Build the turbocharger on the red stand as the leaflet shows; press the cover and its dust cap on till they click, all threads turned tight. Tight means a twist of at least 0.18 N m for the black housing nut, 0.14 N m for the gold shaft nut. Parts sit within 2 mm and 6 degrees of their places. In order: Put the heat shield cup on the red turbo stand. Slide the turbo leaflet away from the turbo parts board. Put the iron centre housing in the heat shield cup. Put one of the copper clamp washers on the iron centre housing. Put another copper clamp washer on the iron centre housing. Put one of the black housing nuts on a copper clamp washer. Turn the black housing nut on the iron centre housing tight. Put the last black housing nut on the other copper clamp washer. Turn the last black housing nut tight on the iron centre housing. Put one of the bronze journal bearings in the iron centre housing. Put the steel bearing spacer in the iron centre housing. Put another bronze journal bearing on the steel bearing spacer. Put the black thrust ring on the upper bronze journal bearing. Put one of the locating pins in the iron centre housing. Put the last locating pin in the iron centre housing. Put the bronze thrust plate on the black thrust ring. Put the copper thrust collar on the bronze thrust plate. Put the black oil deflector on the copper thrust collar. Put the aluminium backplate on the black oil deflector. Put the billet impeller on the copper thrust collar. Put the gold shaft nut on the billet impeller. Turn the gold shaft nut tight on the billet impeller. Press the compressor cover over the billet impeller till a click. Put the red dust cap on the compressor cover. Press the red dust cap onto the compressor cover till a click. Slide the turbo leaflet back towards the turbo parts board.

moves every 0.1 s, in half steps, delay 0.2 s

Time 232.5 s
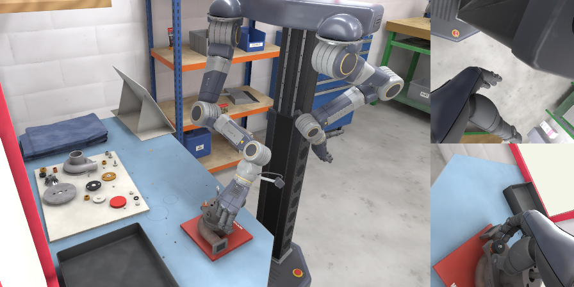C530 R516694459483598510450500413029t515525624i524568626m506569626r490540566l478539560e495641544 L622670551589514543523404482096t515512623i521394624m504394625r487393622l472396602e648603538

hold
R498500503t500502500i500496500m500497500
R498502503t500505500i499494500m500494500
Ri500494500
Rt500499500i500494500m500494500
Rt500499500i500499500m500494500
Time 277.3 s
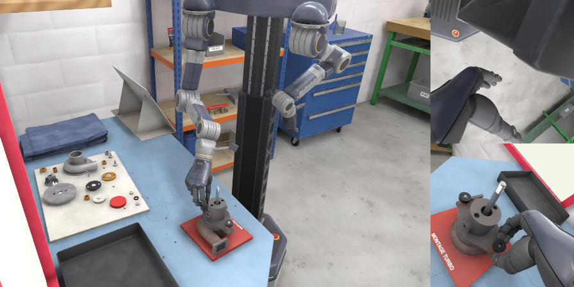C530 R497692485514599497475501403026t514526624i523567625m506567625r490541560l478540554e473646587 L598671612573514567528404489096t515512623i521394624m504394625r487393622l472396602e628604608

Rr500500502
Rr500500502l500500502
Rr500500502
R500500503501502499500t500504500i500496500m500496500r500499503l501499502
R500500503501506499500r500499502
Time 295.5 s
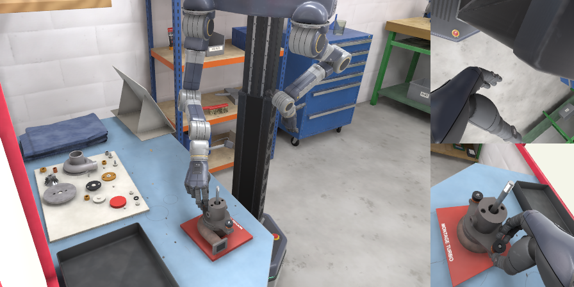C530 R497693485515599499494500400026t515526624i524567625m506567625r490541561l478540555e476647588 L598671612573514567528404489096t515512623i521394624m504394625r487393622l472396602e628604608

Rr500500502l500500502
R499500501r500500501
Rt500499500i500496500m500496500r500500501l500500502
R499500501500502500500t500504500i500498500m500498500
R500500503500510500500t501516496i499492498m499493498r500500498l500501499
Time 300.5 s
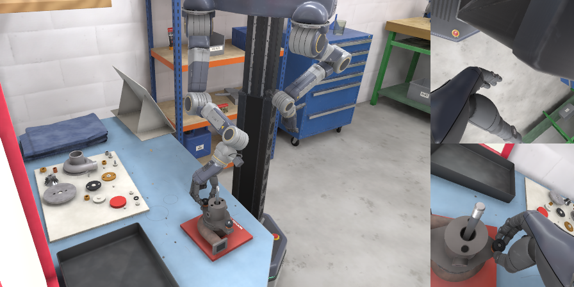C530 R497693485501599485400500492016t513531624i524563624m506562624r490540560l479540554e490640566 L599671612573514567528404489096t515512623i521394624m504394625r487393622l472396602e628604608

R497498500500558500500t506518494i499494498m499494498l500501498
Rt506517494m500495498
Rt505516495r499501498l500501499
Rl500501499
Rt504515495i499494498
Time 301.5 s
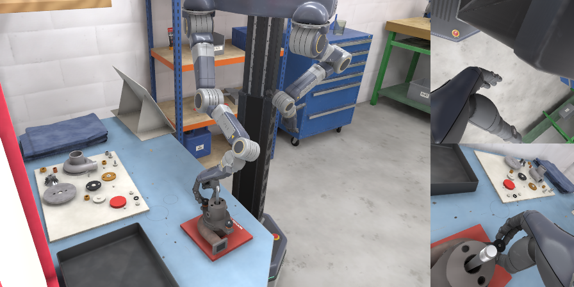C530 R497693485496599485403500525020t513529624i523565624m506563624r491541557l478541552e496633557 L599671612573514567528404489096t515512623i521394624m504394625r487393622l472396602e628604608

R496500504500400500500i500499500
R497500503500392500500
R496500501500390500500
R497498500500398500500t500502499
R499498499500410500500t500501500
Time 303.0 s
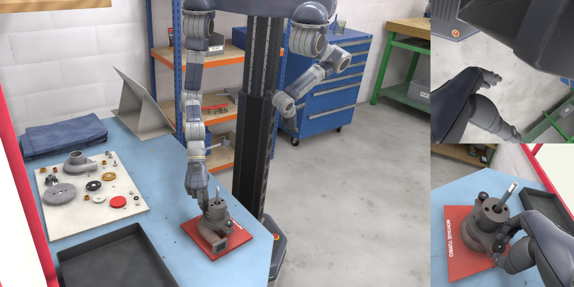C530 R497693485514599499497500400022t513528624i524565625m506564624r491540559l478540554e479647588 L599671612573514567528404489096t515512623i521394624m504394625r487393622l472396602e628604608

R500500503500536500500t505537484i498482494m499485493r500500497l501501497
R501500501499564501500t505533485i498484494m499488494r500500497l501500497
R501500501499582501500t505531487m500489496r500500497l500500498e522500491
R501500501500590500500t506527489i498485495m500490496r500500497l500500498
R501500501500598500500t506523491i498487496m500492497r500501497
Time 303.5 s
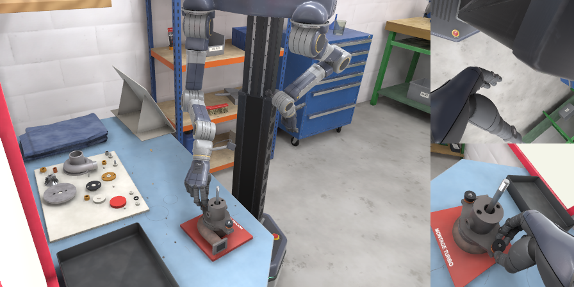C530 R497693485513599494455500411015t513533623i524564625m505561623r490540561l479540555e482647589 L598671613573514567528404489096t515512623i521394624m504394625r487393622l472396602e628604608

R501502501500606500500t506519493i498490497m500494497r500501497l500501498
R500502500499612501500t506515496i498492498m500496499l500501498
R500500500500614503500t505512496i498494498m500497499r500501498
R500500500501604501500t505511497m500498500l500501498
R500502500500588500500t504511497i499495499m500499500r500501499
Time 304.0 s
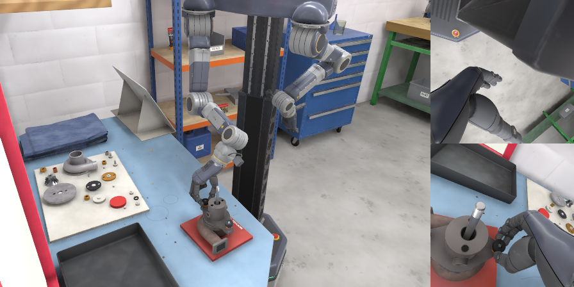C530 R497693485502599485401500489017t513531624i524564625m506561624r490541557l478541552e491640567 L599671613573514567528404489096t515512623i521394624m504394625r487393622l472396602e628604608

R499500501500560500500t505513497i499494499m500498500r500501499
R497500503500528500500t505517495i499492498m500496499
hold
Ri499491497m500495498
Rt505514496i499492498m500496499
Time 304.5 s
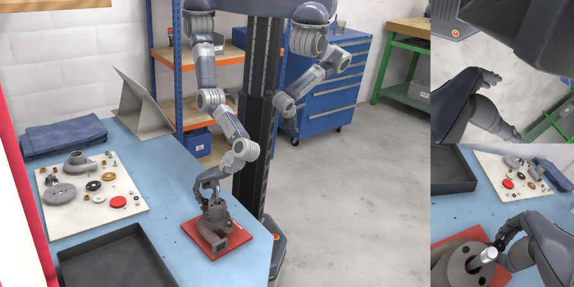C530 R497693485495599486406500535017t513531624i523564625m506561624r490543556l478542551e499631555 L599671612573514567528404489096t515512623i521394624m504394625r487393622l472396602e628604608

R496500501501498501500t502507498i499496499m500498499
R496500501501494501500t499500500i500501500m500501500
R494502500500474500500t500499500i500502500m500502500
R494502500499446499500t500498500i500503500m500503500
R494500503500420500500
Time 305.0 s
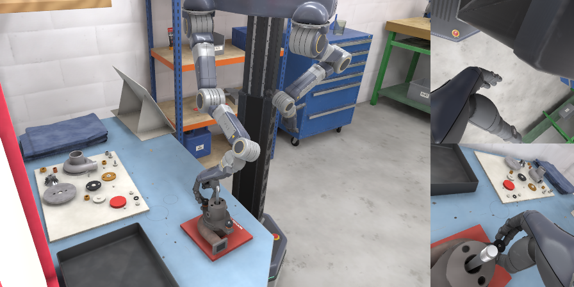C530 R497693485496599486403499526020t513529624i524565625m505563624r490543556l478542551e498633557 L599671612573514567528404489096t515512623i521394624m504394625r487393622l472396602e628604608

R494500503500400500500i500501500
R497500503500392500500
R499498501500390500500
R499498499500398500500
R497498497499410499500m500501501r500499502l500499502
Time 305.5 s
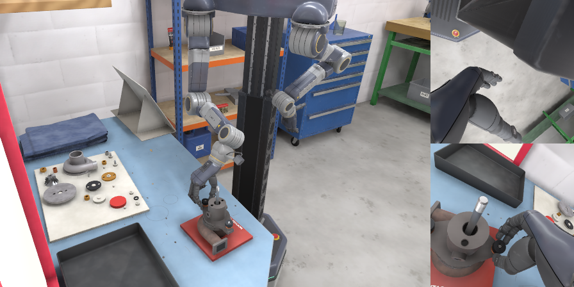C530 R497694485509599489421500439023t513527624i524567625m505564624r490543556l478542551e485646581 L598671612573514567528404489096t515512623i521394624m504394625r487393622l472396602e628604608

R497500497499416499500
R499500499497420500500t501500500
R499498499497426500500t501499500m500501500r500500502l501499502
R499498499499452499500m501501500r500498503l501498503
R499498499500482500500m501502500r500499506l501498503
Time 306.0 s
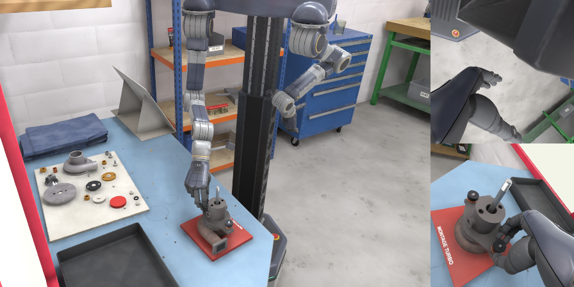C530 R497693485515599498488500401024t514527624i524567625m505566625r490542558l478540553e481647589 L598671612573514567528404489096t515512623i521394624m504394625r487393622l472396602e628604608

Rl501499503
hold
Rt501502500i500497500m500497500r500500503l500501504
R500500503500502500500t501504500i500496500m500496500
R500500503500508500500
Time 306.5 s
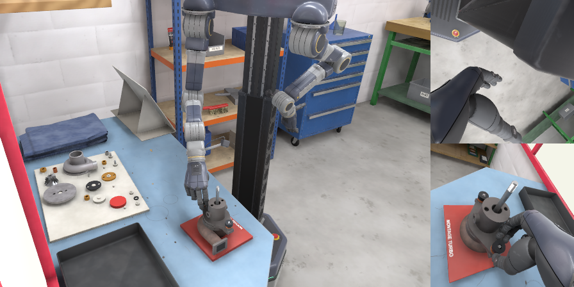C530 R497693485515599500496500400025t514527624i524566625m506567625r490540564l479539557e480647588 L599671612573514567528404489096t515512623i521394624m504394625r487393622l472396602e628604608

R500500503500534500500i500499500m499500500
R500500503500564500500t501512497i499495498m500496498r500500498l500500498
R500500503500580500500t502521493i498490496m500492496r500500497e523500495
R501500504500588500500t503524491i498488496m500490496l501500497
R503500503499596501500t504524492i498487496m499491497r500500497l501501497
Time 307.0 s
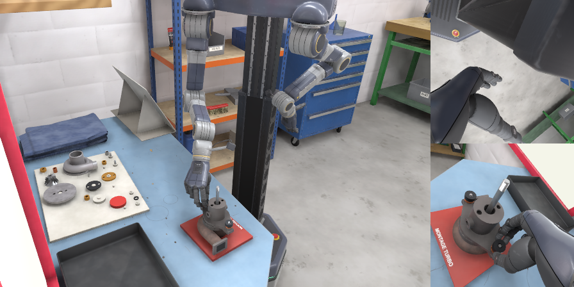C530 R497694485513599494456501410017t514531624i524564625m506562624r490540564l478539558e483647589 L598671612573514567528404489096t515512623i521394624m504394625r487393622l472396602e628604608

R501500501499606501500t505522493i498486496r500500497e538482429
R500500500500610500500t505521493i498487496l500500498
R501500501500612500500t505519494i498490497m500494498r500500497l500500498
R500500500501604501500t505515496i499493498m500496499l500500498
R500500500503590500500t505512496i499494498m500498499r500500497l500501498
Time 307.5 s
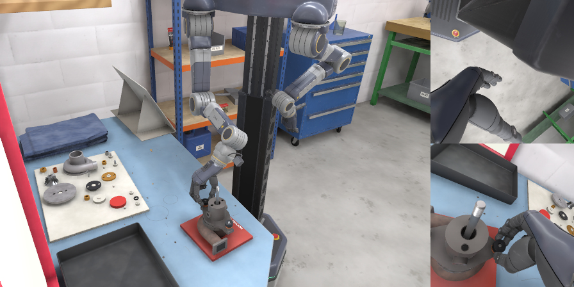C530 R497694485502599484401500488016t513531624i524563625m506561624r491540560l479540555e494641570 L599671612573514567528404489096t515512623i521394624m504394625r487393622l472396602e628604608

R500498500501564499500t505509498i499496499m500499500l500501498
R499498501501530499500t505507498m501500500r499501498l500501498
hold
Rt505508498m500499499l500501499
Rr500502499
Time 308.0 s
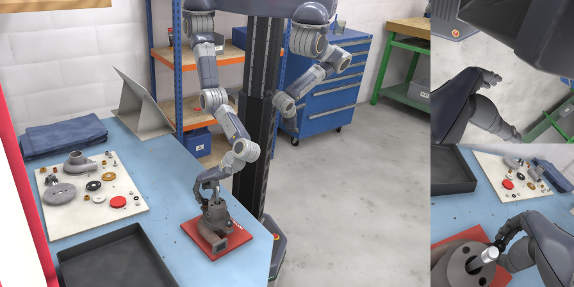C530 R497693485494599486406499535018t514530624i523563625m506562625r490541557l478541552e502631556 L599671612573514567528404489096t515512623i521394624m504394625r487393622l472396602e628604608

R497500500500498500500t502505499i500498499m500499500r500501500
R497500500500496500500t499500500i501500500m500500501r500499500l500499500
R496500501500476497500t500499500i500502500m500502500
R496500501500448497500t500497500i500503500m500503500r500499500
R496500501501422499500
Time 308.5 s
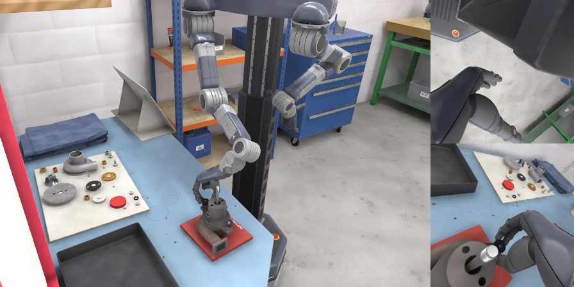C530 R497693485495599485404499527020t513528624i524564625m506563625r490541557l478541551e501633558 L599671612573514567528404489096t515512623i521394624m504394625r487393622l472396602e628604608

R496500501500402500500
R497500503500392500500m500501500
R497500503500390500500
R497500500500396500500m500502500r500500503l501499502
R499498499499408499500t501500500i500501500r500499504l501499505
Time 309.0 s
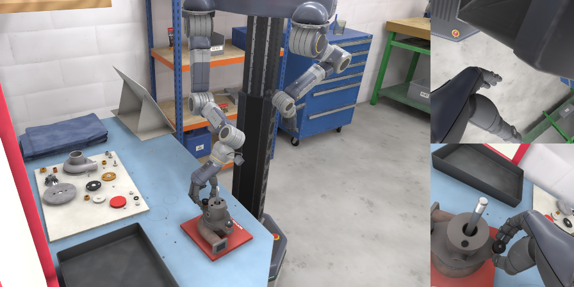C530 R497694485509599489420500440025t514526624i524567625m506565625r490540557l478541551e487646582 L598671612573514567528404489096t515512623i521394624m504394625r487393622l472396602e628604608

R499498496499416499500r500500507l501499505
R497500497500420500500r500500505l500499503
R497500497500424500500l500500502
R499498499497450500500r500500502l500500502
R500498500497480500500r500500502
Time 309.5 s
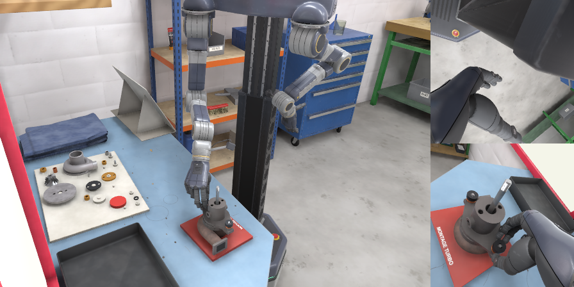C530 R497694485514599499488501401026t514526624i524568625m506567625r490540564l478539557e483648589 L598671612573514567528404489096t515512623i521394624m504394625r487393622l472396602e628604608

R500500503l500500502
hold
Rt501502500i500498500m500499500
R500500500500502500500t501504500i500495500m500496500
R501500501500508500500i500496500
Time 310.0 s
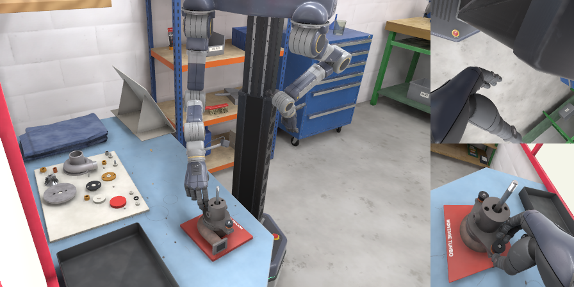C530 R497693485515599499497500400026t515526624i524567625m506567625r490540566l478540559e483647589 L599671612573514567528404489096t515512623i521394624m504394625r487393622l472396602e628604608

R500500503500532500500t500501500i500499500m500501500
R500500503500560500500t501512497i499496499m500497499r500500499l501500499
R501500504500578500500t502522492i498490496m500492496r500500497l501500497
R501498504500588500500t504528489i498486495m500488495e532496481
R501498501500596500500t505525491r500500497
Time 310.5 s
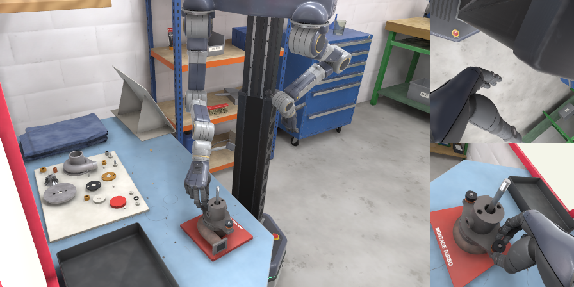C530 R497694485513599494458500409017t514531623i523564625m506563624r490540565l479540558e484648589 L598671612573514567528404489096t515512623i521394624m504394625r487393622l472396602e628604608

R503498500500604500500t505525491i498485495m499490496r500500497l501500498
R501498501500610500500t505523492m499491497l501501498
R500498500500612500500t505521493i498488496m499492497r500500497l500501498
R500498500501606501500t505517494i498491497m500495498r500500497l500500498
R500498500501592501500t505515496i499493498m500497499l500500498
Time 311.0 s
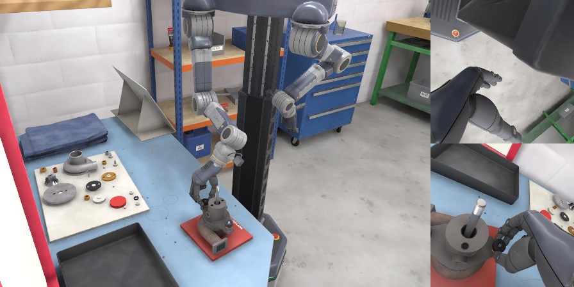C530 R497694485503599485401500486016t513531624i524563625m506561624r490540560l479540555e497641571 L599671612573514567528404489096t515512623i521394624m504394625r487393622l472396602e628604608

R500498500500566500500t505512497i499494499m500498500r500501498l500500498
R499498501500532500500t505511497l500501498
Rt505509498i499494498m500498499r500501499
R496498501t505507498i499495498r499501499l500501499
R496498501t504506499i499496499m500499500
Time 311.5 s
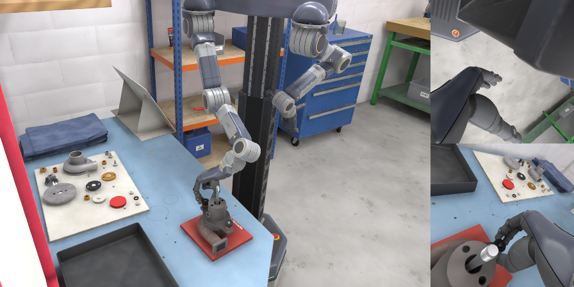C530 R498694485494599486406499534017t514531624i524564626m506562624r490541557l478541552e504631557 L599671612573514567528404489096t515512623i521394624m504394625r487393622l472396602e628604608

Ri499495499r500501499
Rt502504499i499497499
R496500501501496499500t500501500i500499500r501500500
R496500501501480499500t500499500i500501500m500501500r500499501
R496500501500452500500t500498500i500503500m500503500e484540553
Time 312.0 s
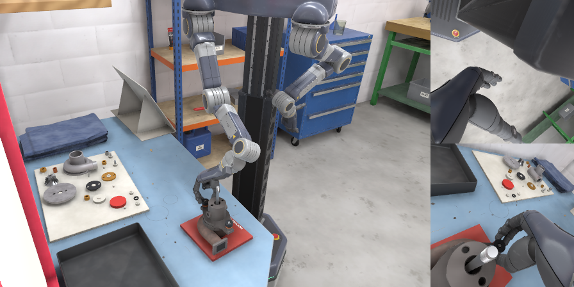C530 R497694485494599486406499533019t514529624i524564625m506562625r490542556l478542551e504631557 L599671612573514567528404489096t515512623i521394624m504394625r487393622l472396602e628604608

R496500501499424499500
R496500501500404500500
R497500503500394500500
R497500503500390500500
R497498500500392500500m500501500r500500502l500499501
